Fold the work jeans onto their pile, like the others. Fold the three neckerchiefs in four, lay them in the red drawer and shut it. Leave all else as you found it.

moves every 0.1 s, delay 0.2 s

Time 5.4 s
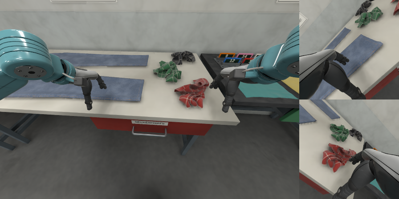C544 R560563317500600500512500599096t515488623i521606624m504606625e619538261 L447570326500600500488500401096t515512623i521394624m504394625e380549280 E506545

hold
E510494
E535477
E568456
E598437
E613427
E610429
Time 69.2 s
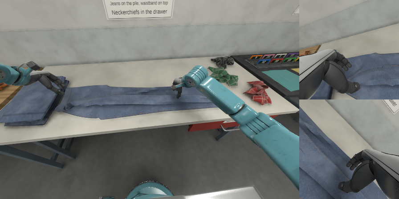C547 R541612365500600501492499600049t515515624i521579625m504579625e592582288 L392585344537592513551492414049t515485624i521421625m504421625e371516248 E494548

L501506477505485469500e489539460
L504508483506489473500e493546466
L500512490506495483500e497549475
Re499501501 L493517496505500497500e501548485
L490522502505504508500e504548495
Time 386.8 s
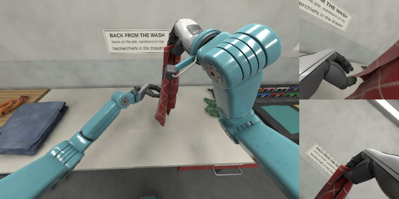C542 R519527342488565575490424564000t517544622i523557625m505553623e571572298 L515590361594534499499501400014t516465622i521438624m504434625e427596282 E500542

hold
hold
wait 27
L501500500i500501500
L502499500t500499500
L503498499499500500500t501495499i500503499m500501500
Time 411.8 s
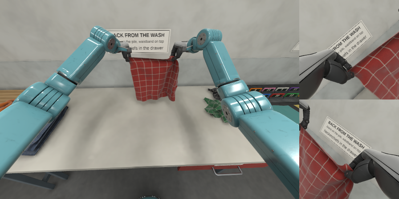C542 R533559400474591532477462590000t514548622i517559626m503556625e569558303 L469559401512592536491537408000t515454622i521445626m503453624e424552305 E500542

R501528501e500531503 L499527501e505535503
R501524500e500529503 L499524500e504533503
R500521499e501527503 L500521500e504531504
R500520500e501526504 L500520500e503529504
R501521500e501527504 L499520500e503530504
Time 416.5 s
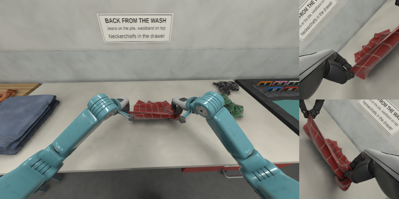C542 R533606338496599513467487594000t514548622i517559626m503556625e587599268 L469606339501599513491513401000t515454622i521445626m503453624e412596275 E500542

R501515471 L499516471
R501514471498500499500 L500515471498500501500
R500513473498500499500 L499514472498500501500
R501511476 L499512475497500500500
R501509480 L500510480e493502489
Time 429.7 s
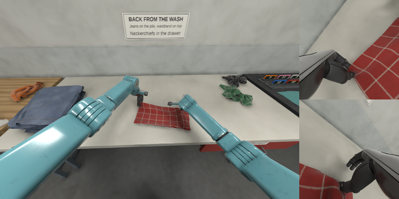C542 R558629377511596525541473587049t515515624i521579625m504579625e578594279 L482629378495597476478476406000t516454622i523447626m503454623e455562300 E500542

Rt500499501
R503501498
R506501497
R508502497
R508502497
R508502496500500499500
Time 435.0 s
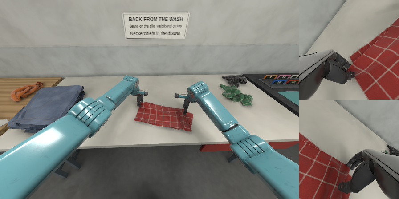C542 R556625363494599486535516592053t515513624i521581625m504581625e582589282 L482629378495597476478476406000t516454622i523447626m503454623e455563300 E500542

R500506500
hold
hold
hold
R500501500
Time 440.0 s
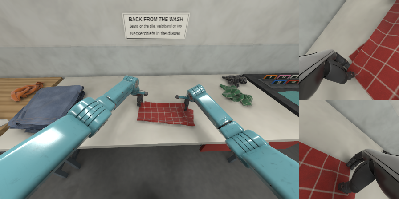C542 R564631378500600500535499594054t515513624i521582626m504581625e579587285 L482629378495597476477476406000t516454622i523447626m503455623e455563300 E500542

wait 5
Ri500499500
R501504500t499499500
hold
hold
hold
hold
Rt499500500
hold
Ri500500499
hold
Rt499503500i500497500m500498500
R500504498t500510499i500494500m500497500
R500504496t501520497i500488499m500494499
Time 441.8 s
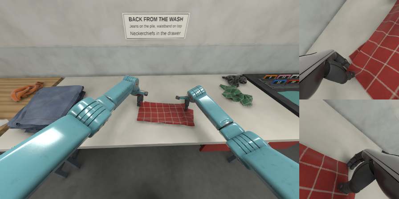C542 R564631378500600500535500594054t515512624i521581625m504581625e579587285 L482629378495597477478476406000t516454622i523447626m503455623e455563300 E500542

R500504496t502530493i500482497m500490498
R500504497t502527493i500482496m500489498
R499503497t501518495i499487497m500490498
R499502496t500504500i500494500m500493500
R499502496t499496503i500500501
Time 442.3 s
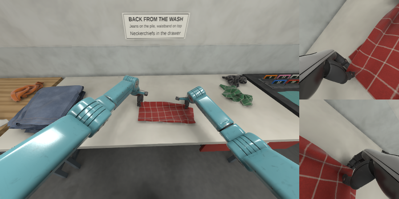C542 R564632376500600500535499594007t517542618i521560622m504569623e580588284 L482629378495597476478476406000t516454622i523447626m503455623e455563300 E500542

R500503496t499494503i500500501m500498501
R499504496t499494503i500501501m500499501
R499504496t499494503i500502502
R499505496
R499505496t500498501i500500501m500498500
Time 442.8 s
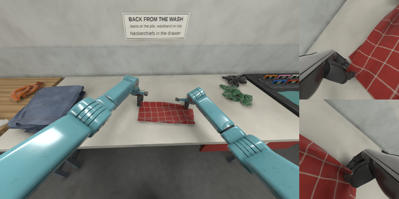C542 R563632375501600501535499594006t516540621i521558623m505564623e580589283 L482629378495597477478476406000t516454622i523447626m503455623e455563300 E500542

R499506495t501505499i500495499m500496500
R499505495t501511496i500491497m500494499
R499505495t502518492i500487495m500492497
R499504496t502517492i499488495m500493497
R499504496t502517492i499487495
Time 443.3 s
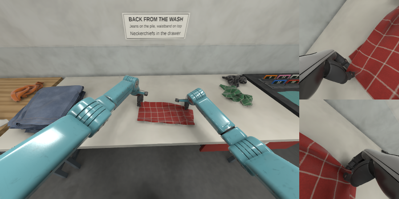C542 R563632373501600501535499594001t516542621i521556623m505560624e581590282 L482629378495597477478476406000t516454622i523447626m503455623e455563300 E500542

R499504496m500497500
R499505496t503517493i499486495
R499505496m500496499
Rt503518492i499485494
R500505497i500484494m500495499
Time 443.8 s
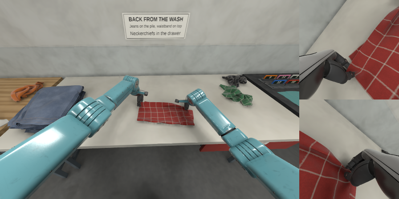C542 R562632372500600501535498594000t515544621i520556624m504554622e581591281 L482629378495597477477476406000t516454622i523447626m503455623e455563300 E500542

Rt504519491i500483493
Rm500495498
R500505499i499483493
R500504499t503520491
hold
Ri498483493m501495498
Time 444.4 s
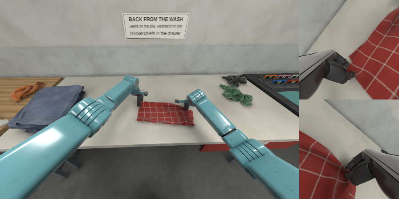C542 R562632371501600501535499594000t515545621i522555624m504553623e582591280 L482629378495597477478476406000t516454622i523447626m503455623e455563300 E500542

Rt503520490
hold
Rt504521490
Rm500494498
hold
Ri497483492m500494497
Rt504522489
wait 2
Ri498482492
hold
R501505499
Rt506522489
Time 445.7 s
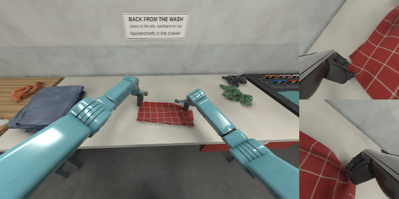C542 R562631371500600501535499594000t514545622i520554625m504552623e582591281 L482629378495597477478476406000t516454622i523447626m503455623e455563300 E500542

Rm501493497
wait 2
R501502496 L499497498502500500500
R500500493 L499493494503500500500
R498496491499499500500 L497492489504501500500e465528493
R496491488 L498488485505502499500
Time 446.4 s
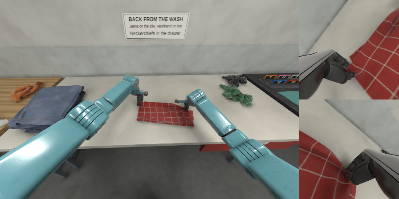C542 R561631370500600501535499594000t512544622i517554625m504553624e581591280 L482628378495598478478478405000t516454622i523447626m503455623e452566300 E500542

R496486485499499500500 L498487480506502498500
R496485482499499500500 L497485480505501498500
R496485481499498500500 L497485482504501499500
R496485481 L497485483503501499500
R496484481 L496486484502501499500
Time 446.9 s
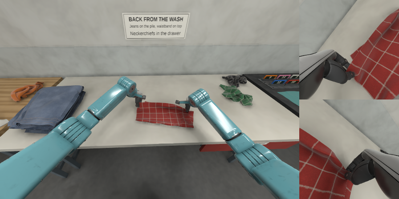C542 R560626363500600500533500594000t512544622i517554625m504553624e585593277 L481621370497599488475488404000t516454622i523447626m503455623e434579295 E500542

R496485479499499500500 L496486484502501499500
R496487479 L497487484502500499500
R497490479500498500500 L497488484502500499500
R496492478 L496490485502501500500
R496493477 L497491485502501500500
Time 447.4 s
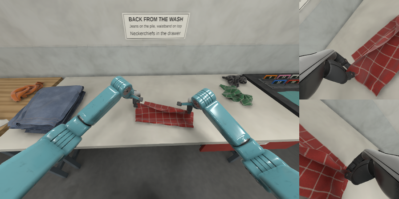C542 R557618352500600500531500595000t512544622i517554625m504553624e589594273 L479614361498600493474493404000t516454622i523447626m503455623e426584291 E500542

R496495477499500500500 L497492484502500499500
R497496477 L497492484502500499500
R496497477e507502491 L496493485502500500500
R496497478 L497494486
R497498480 L498496488501500500500
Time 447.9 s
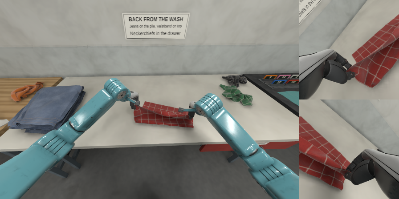C542 R555615339500600500530500595000t512544622i517554625m504553624e593597266 L477609353499600498473498404000t516454622i523447626m503455623e419587287 E500542

R498499484 L499498490
R499500489 L499498493501500499500
hold
L499500499500500500500
hold
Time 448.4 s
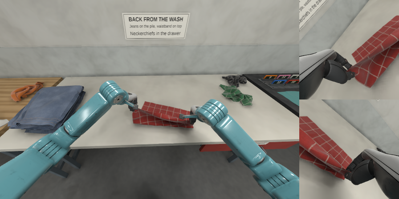C542 R554614332500600500530500595000t512544622i517554625m504553624e594598263 L476607348500600500473500404000t516454622i523447626m503455623e417589285 E500542

L500500500
hold
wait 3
R499495494 L500497499
R498490487501499500500 L501494497501501500500
R497487483502499500500 L501492496501502499500
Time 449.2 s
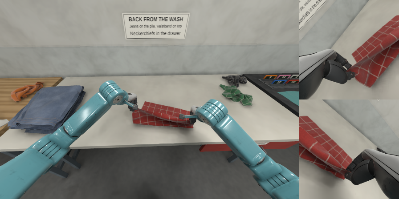C542 R554614331500600499530501595000t512544622i517554625m504553624e594598263 L476607348499600500473500404000t516454622i523447626m503455623e416589285 E500542

R498486482502499500500 L501492496501502499500
R498486484502498500500 L501492497502502499500
R498488486 L502494498502502500500
R499492490501499499500 L502496498501502500500
R499494493501499499500 L503497499501502499500
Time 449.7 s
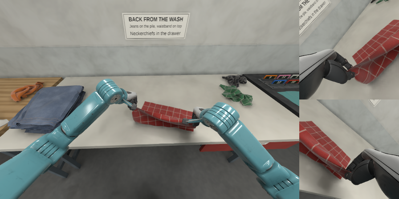C542 R553607323500600503527497596000t512544622i517554625m504553624e596598261 L477603346501600503471503404000t516454622i523447626m503455623e416588285 E500542

R499497496501499500500 L503499500501502499500
R500499500501499500500 L503501502
R502503505 L504503508
R503506508500501500500 L506505514
R504508511499502500500 L506509519e507495507
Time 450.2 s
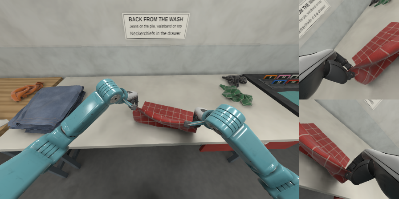C542 R552605321501600505526495596000t512544622i517554625m504553624e597598261 L478602347502600504468504405000t516454622i523447626m503455623e416588285 E500542

R504509514 L506511522
R505510515499501500500 L506511523500500500500
R505511515 L506511522499500500500
R504511514500501501500 L506511519
R504511513500501501500 L506512517
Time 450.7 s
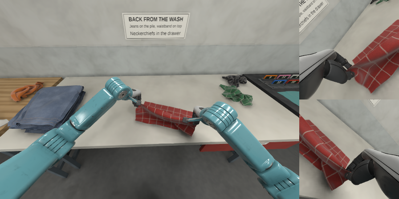C542 R555610328501600503528497596000t512544622i517554625m504553624e597598261 L482607357501600503468503405000t516453622i523447626m503455623e420586288 E500542

R504512513499501500500 L506513517500500501500
R505513513499501500500 L505514517499500501500
R505513514499501500500 L505514516
R504513514 L505514515
R504512514500501501500 L505514515500500500500
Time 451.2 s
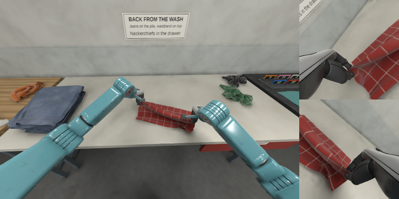C542 R557617335500600501530499595000t512544622i517554625m504553624e596598262 L485615367500600501468501405000t516453622i523447626m503455623e429584292 E500542

R504512513500502501500 L505513515499500500500
R505511512499501500500 L505512514
R504511512 L505512514499500500500
R504510511500500500500 L504511513
R504509510 L504509513499500501500
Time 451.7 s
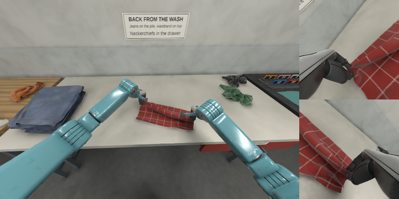C542 R560623342500600500532500595000t512544622i517554625m504553624e594598263 L488622375500600499467499405000t516453622i523447626m503455623e436581294 E500542

R503508510 L504509512
R503508511e500498504 L504509512499500501500
R503508510e500497504 L504510511
R504507510 L504508511499500500500
R503506508 L504507510499500500500
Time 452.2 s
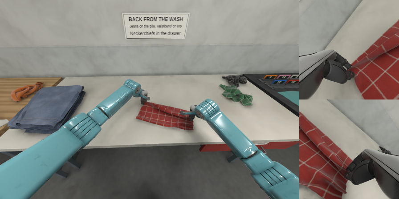C542 R561627347500600500532500595000t512544622i517554625m504553624e593598265 L490626380499600497467497406000t516453622i523447626m503455623e443576297 E500542

R502505507 L503507509499500500500
R502504506 L502506506499500501500
R501503504 L501504503
R501501502
hold
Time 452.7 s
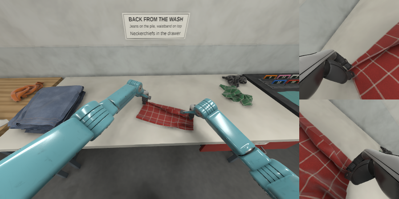C542 R563630351500600500532500595000t512544622i517554625m504553624e592597266 L491630384498600495467495406000t516453622i523447626m503455623e458563299 E500542

L499500501
hold
hold
L500500500
hold
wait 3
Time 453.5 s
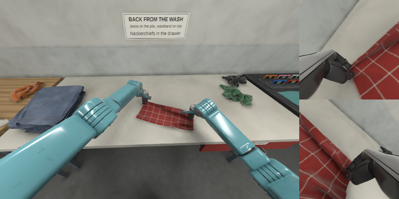C542 R563630351500600500532500595000t512544622i517554625m504553624e592597266 L491630385498600495467495406000t516453622i523447626m503455623e460562299 E500542

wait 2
R499497497 L498494501501499499500e481516500
R497492493 L497490496e463530498
R496488489500501500500 L495488488501500500500e456531496
R496486487 L496487483501500500500e461523495
R496486486 L496485483502500499500
R495486486 L495484483
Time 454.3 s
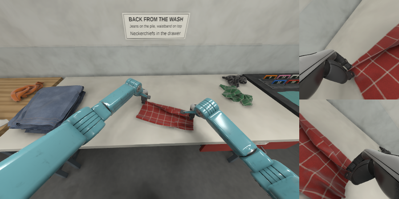C542 R561626347500600500533500595000t512544622i517554625m504553624e594597265 L490625381499600497468497405000t516453622i523447626m503455623e444573298 E500542

R495487486 L494484483501500499500
R495487485499500500500 L494483482501500499500
R495487484499499500500 L494483481
R495486485499499500500 L494482481
R495487485498499500500 L494482481
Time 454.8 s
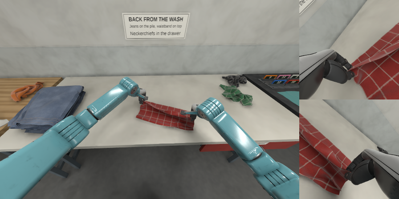C542 R559619340500600500532500595000t512544622i517554625m504553624e594598264 L487617373500600500469500405000t516453622i523447626m503455623e433578295 E500542

R495487484498499500500 L493482480
R495488484 L493483479e487505494
R495490484499499500500 L493485479
R495493484498499500500 L494489480
R495495484498499500500 L494493481
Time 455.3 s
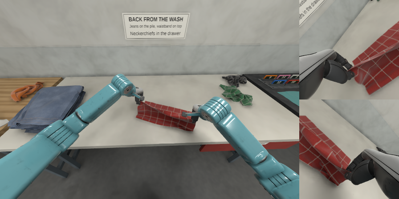C542 R556613332499600498531502595000t512544622i517554625m504553624e595597264 L483608362500600500468500405000t516453622i523447626m503455623e424581293 E500542

R494498484498498501500 L494497482
R494501484 L494500482499500500500
R495504484498498500500 L494503482498500501500
R495506484498498500500 L494504482
R495509485498498501500 L494506482498500501500
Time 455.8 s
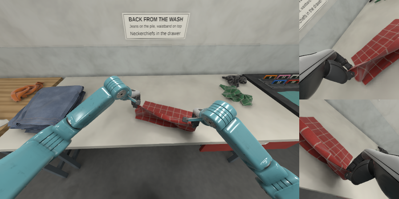C542 R553612323499600495528505596000t512544622i517554625m504553624e595599261 L480606351500600499469499405000t516453622i523447626m503455623e417584288 E500542

R495511485498498501500 L494507483498500500500
R495513484498498500500 L495509483498500500500
R495515484498498500500 L495511483
R495516486 L495513485498501501500
R495516487498499501500e504502489 L495513487
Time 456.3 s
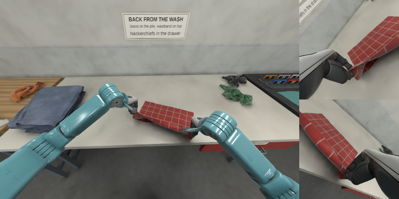C542 R550617315498600492525508597000t512544622i517554625m504553624e596601256 L477610343500600497469497405000t516453622i523447626m503455623e413587285 E500542

R496514490498499501500 L497512489
R498511493499499500500 L498509492
R499507496 L499506496499500500500
hold
L500500500
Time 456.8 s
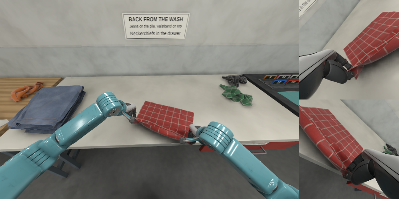C542 R548624310498599490523510597000t512544622i517554625m504553624e598602250 L475615337499600495468495405000t516453622i523447626m503455623e409590280 E500542

hold
hold
L500500500
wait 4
R501496505 L501496504
R502491510501501500500 L502491509501500500500
R503487515501502500500 L503487515502500500500
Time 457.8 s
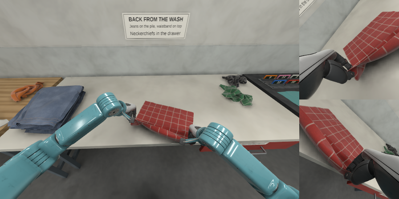C542 R549624310498599490523510597000t512544622i517554625m504553624e598602250 L475616337499600495468495405000t516453622i523447626m503455623e409590280 E500542

R503486518502503499500 L503486517502501500500
R504486519502503499500 L504487518502501499500
R504488518502503499500 L505489518502501499500
R504491518502503500500 L505492519502501500500
R505494518503503500500 L505495519502501500500
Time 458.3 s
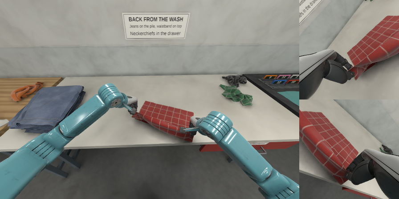C542 R551617319498600493527507596000t512544622i517554625m504553624e595601258 L477609346500600498467498406000t516453622i523447626m503455623e413586285 E500542

R505497517503503499500 L505497518
R505499516502503499500 L505499518501501499500
R504501516t506523489 L506503519
R505504516501501500500 L506508520501500500500
R505507515 L507511520
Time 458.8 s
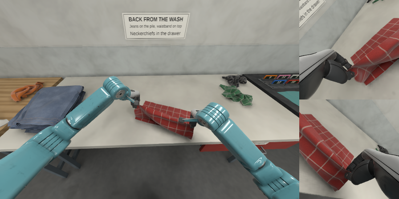C542 R553615327499600496532504595000t512544622i517554625m504553624e594600261 L480607355500600499465500406000t516453622i523447626m503455623e417584289 E500542

R506509514502501500500 L507513520
R505510514 L508516520
R505511514501501499500 L508517520
R505511514501501499500 L507517519
R505511513501501500500 L506516518
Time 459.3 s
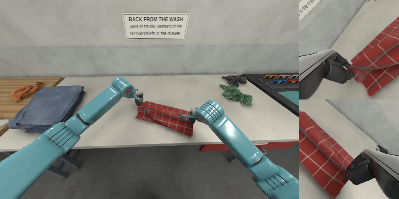C542 R556620335499600498533502594000t512544622i517555625m504553624e594599262 L484614366500600500465500406000t516453622i523447626m503455623e425582292 E500542

R505510512501501500500 L506514517
R505508512 L506512516
R505507511501500500500 L506511516
R504507511 L506511515
R504507511 L506510514
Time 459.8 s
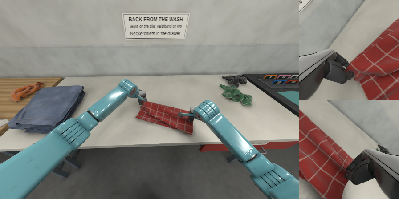C542 R558625342500600499535501594000t512544622i517555625m504553624e593599264 L487622375500600500465500406000t516453622i523447626m503455623e433580294 E500542

R504507511 L505509514
R504506510 L504509513
R503506509 L505509513
R503505508 L505509511
R503505507 L504507510
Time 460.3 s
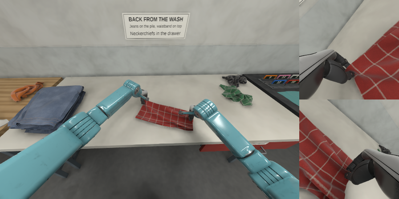C542 R561628347500600499535501594000t512544622i517555625m504553624e592599265 L490627382500600500465500406000t516453622i523447626m503455623e443575297 E500542

R502504506 L503505508
R501503504 L502503505
L501501503
hold
R500500501
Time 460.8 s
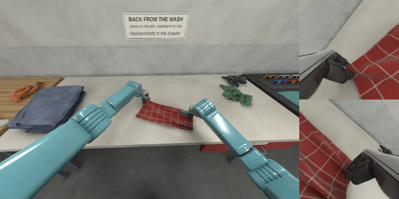C542 R562630350500600500535501594000t512544622i517555625m504553624e591598266 L491630386500600500465500406000t516453622i523447626m503455623e454568299 E500542

hold
R500500500
hold
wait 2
R499496498 L498495498e485504501
R498490496 L497491494e471510501
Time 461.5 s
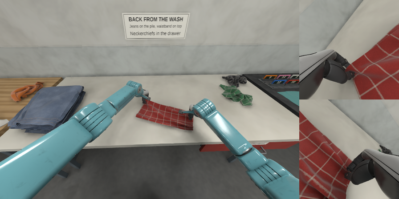C542 R562630351500600500535500594000t512544622i517555625m504553624e591598266 L491630386500600500465500406000t516453622i523447626m503455623e455567299 E500542

R497485493 L495489487e463513500
R497484491 L494486484e464512498
R496483489 L494484483e467509497
R495484487e505498500 L494485482499501500500i496521490
R495486486 L493485481
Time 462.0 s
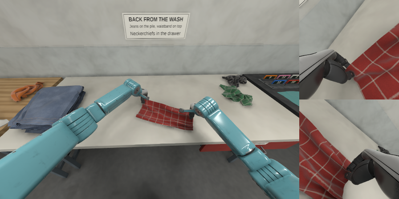C542 R561624347500600500535500594000t512544622i517555625m504553624e592598266 L489624381500600501465501406000t516453622i523447626m503455623e441572299 E500542

R495487486499500500500 L492485480498500500500
R494487484498499500500 L492484479
R494486482497499500500 L492483478498500500500e481505494
R493487480497498501500 L491483477498500501500
R493488480497498501500 L491484476498500501500
